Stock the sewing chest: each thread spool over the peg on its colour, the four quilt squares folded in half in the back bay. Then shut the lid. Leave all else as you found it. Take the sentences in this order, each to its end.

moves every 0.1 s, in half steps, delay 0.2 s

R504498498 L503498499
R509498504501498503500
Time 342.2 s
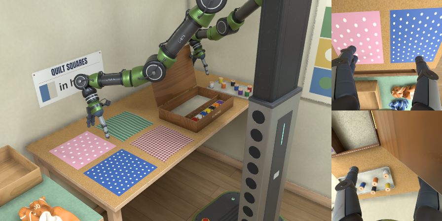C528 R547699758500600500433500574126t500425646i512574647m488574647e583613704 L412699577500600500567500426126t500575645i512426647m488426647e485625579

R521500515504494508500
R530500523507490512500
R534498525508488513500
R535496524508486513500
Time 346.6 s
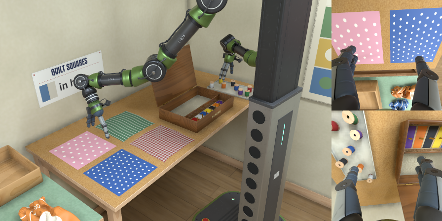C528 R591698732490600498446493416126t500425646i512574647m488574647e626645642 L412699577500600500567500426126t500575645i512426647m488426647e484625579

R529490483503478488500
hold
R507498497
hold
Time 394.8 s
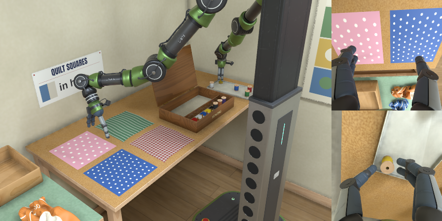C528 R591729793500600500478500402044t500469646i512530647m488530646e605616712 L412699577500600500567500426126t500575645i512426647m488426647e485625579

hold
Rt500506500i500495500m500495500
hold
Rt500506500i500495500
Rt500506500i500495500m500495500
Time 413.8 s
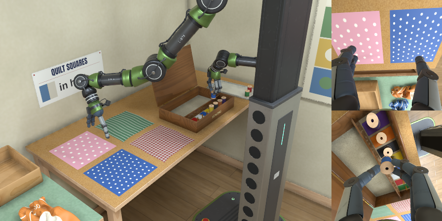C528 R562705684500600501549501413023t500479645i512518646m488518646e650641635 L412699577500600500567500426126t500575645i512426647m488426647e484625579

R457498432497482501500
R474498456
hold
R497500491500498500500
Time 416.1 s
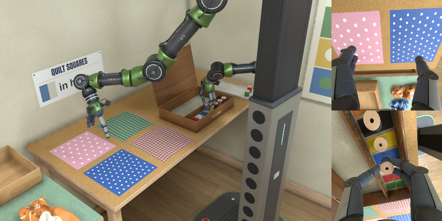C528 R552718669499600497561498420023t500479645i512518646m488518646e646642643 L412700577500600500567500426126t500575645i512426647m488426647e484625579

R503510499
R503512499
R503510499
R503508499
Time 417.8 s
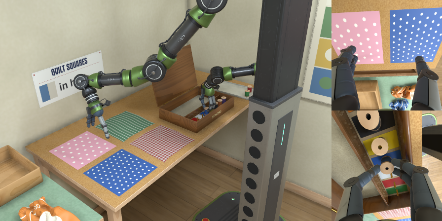C528 R552724670500600497561498420023t500479645i512518646m488518646e645643643 L412699577500600500567500426126t500575645i512426647m488426647e484625579

Rt500507498i500494498m500494498
Rt500502499i500498499m500498499
Rt500499500i500501500m500501500
Rt500498500i500502500m500502500
Rt500497500i500503500m500503500
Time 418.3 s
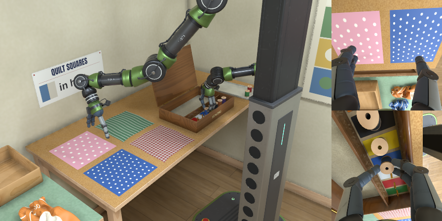C528 R552725670499600497561498420024t500478645i512519646m488519646e644643643 L412699577500600500567500426126t500575645i512426647m488426647e484625579

hold
Rt500499500i500503500m500503500
Ri500503500m500503500
hold
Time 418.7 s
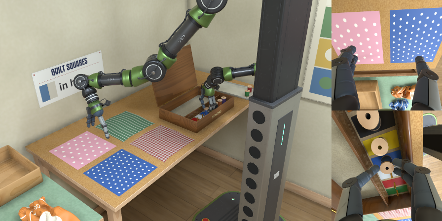C528 R552725670499600497561498420030t500475645i512522646m488522646e644643643 L412699577500600500567500426126t500575645i512426647m488426647e484625579

R503500499
Ri500503500
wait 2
R503478499i500503501
R503456499
R503438499500502500500
R504436505501506498500t500500501i500499500
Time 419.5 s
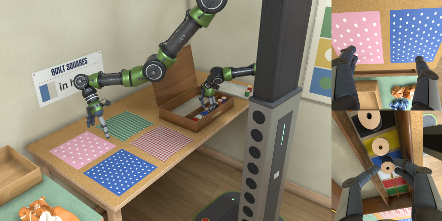C528 R552724670500600497561498420032t500475645i512524646m488524647e645643643 L412700577500600500567500426126t500575645i512426647m488426647e484625579

R506448516501510498500
R511464534501516498500
R515476556500520500500
R517482577502520501500
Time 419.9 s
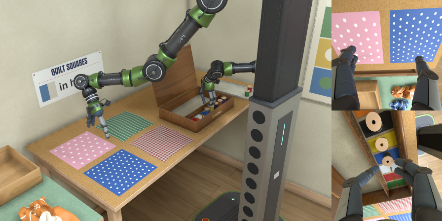C528 R552715670500600498559498419033t500475645i512525647m488524647e646642643 L412699577500600500567500426126t500575645i512426647m488426647e484625579

R521486597502522501500
R524488613503520499500
R526490625503522499500
R528490636503522499500
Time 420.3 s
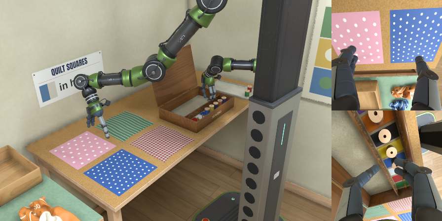C528 R554711681499600498549498413033t500475646i512525647m488524647e644643640 L412699577500600500567500426126t500575645i512426647m488426647e484625579

R531492642503522499500
R531494645503520499500
R531494645503520499500
R532496641503520499500
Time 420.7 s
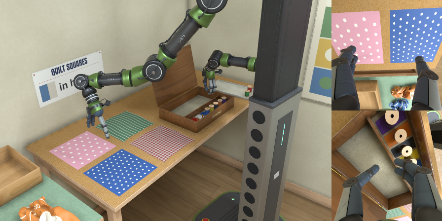C528 R558710702499600498539499408033t500475646i512525647m488524647e636644638 L412699577500600500567500426126t500575645i512426647m488426647e484625579

R529496634503522499500
R528498626503522499500
R526502617503522499500
R525506612503522499500
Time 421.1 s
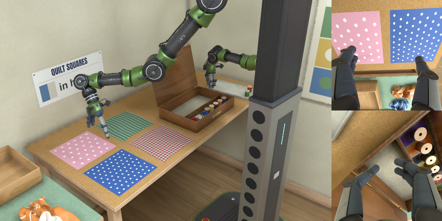C528 R562709725499600499528499404033t500475646i512525647m488524647e626645645 L412699577500600500567500426126t500575645i512426647m488426647e484625579

R525512609501520498500
R525516609501520498500
R523522608501520498500
R523528608502522501500
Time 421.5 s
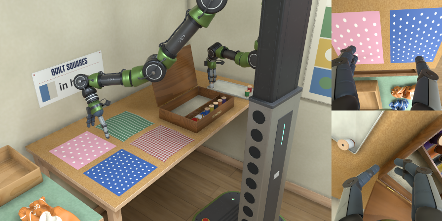C528 R566710743500600500516500401033t500475646i512525647m488524647e618645655 L412699577500600500567500426126t500575645i512426647m488426647e484625579

R523532608502522501500
R524532603502520501500
R521528590500516500500
R517522570501514498500
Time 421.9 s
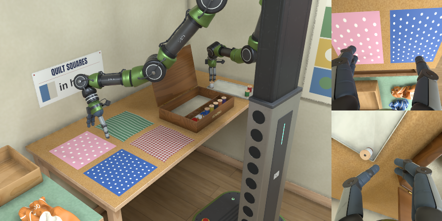C528 R569715761500600500504500400033t500475646i512525647m488524647e612642669 L412699577500600500567500426126t500575645i512426647m488426647e484625579

R511514544
hold
hold
R503498502502500501500
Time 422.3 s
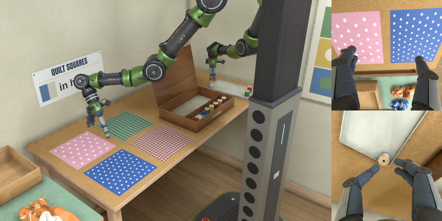C528 R572719774500600500496500400033t500475646i512525647m488524647e607637682 L412699577500600500567500426126t500575645i512426647m488426647e485625579

R503498499
hold
R503502499t500494500i500505500m500505500
R503508499
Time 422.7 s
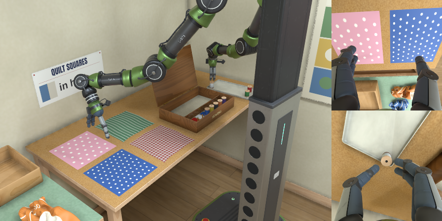C528 R572719775500600500495500400033t500475646i512525647m488524647e607636683 L412699577500600500567500426126t500575645i512426647m488426647e485625579

R503516499
R503524499m500502500
R502530501
R503536499
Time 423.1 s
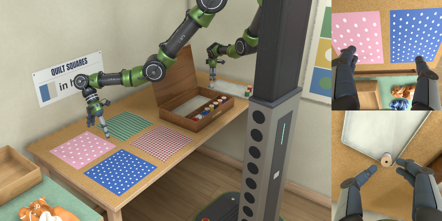C528 R572721775500600500495500400042t500469646i512529647m488529647e607636683 L412699577500600500567500426126t500575645i512426647m488426647e484625579

R502534501
R503528499
R503518499
hold
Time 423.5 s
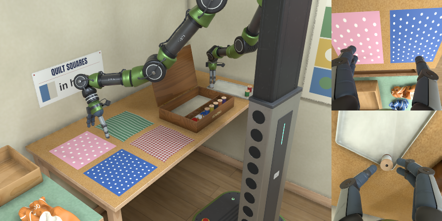C528 R572726775500600500496500400043t500469646i512529647m488529647e605635686 L412699577500600500567500426126t500575645i512426647m488426647e484625579

R503502499
hold
hold
Rt500505500i500495500m500496500
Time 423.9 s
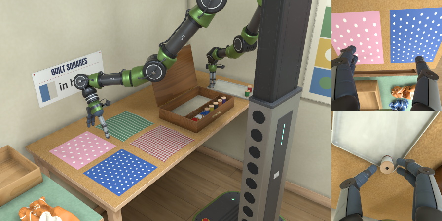C528 R572729775500600500496500400043t500469646i512529647m488529647e605634687 L412699577500600500567500426126t500575645i512426647m488426647e485625579

Rt500506500m500495500
Ri500494500m500495500
Rt500506500i500494500m500495500
Rt500506500i500494500m500495500
Rt500506500i500494500m500495500
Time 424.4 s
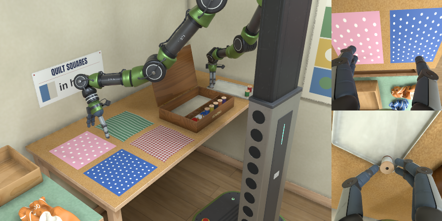C528 R572729775500600500496500400034t500474646i512525647m488525647e605634687 L412699577500600500567500426126t500575645i512426647m488426647e485625579

Rt500506500i500494500m500495500
Rt500502499i500498499m500499500
Rt500506498i500496498m500497499
Rt500510496i500493497m500493498
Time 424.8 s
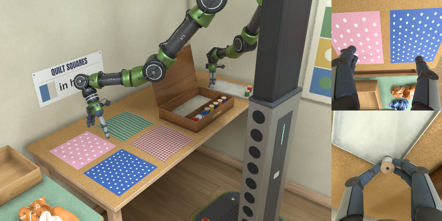C528 R572728775500600500496500400024t500479646i512520648m488521647e605634687 L412699577500600500567500426126t500575645i512426647m488426647e485625579

Rt500512496i500491497m500491497
Rt500511496
Ri500490497m500491497
hold
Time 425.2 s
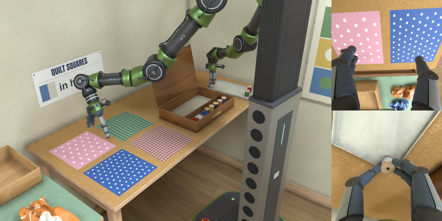C528 R572729775500600500496500400023t500480645i512520647m488521647e605634687 L412699577500600500567500426126t500575645i512426647m488426647e484625579

hold
R503476499
R503454499500498500500
R501428498500494500500
R502416494500492500500
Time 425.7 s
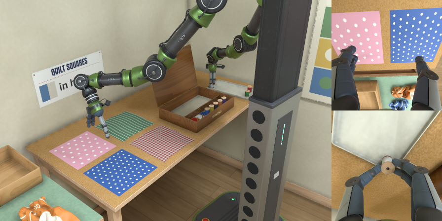C528 R572728775500600500496500400022t500481645i512519647m488521647e605634687 L412699577500600500567500426126t500575645i512426647m488426647e485625579

R497416476500488500500
R492428451500486500500
R482442420499486502500
R476452394499486502500
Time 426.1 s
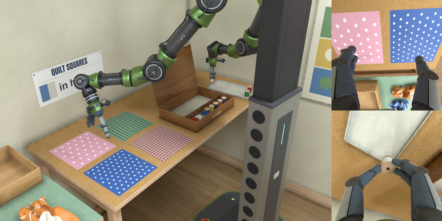C528 R572716774500600501499501400022t500481645i512519647m488521647e608637681 L412699577500600500567500426126t500575645i512426647m488426647e485625579

R474462375498484499500
R472472367498484499500
R472482371500484500500
R474490378499482502500
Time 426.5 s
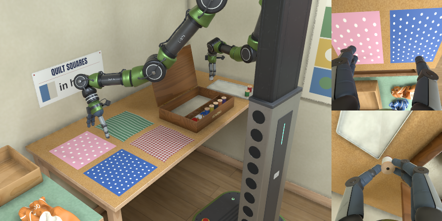C528 R568708760500600501507501400022t500481645i512519647m488521647e613642667 L412699577500600500567500426126t500575645i512426647m488426647e484625579

R475496384499482502500
R476500387497480501500
R475500388498480499500
R475500388500480500500
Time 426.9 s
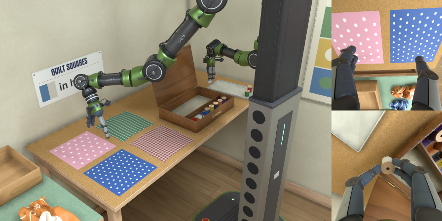C528 R564705740500600501517501401022t500481645i512519647m488521647e619645653 L412699577500600500567500426126t500575645i512426647m488426647e484625579

R476500387499480502500
R476500387499480502500
R476498387497480501500
R476500387497480501500
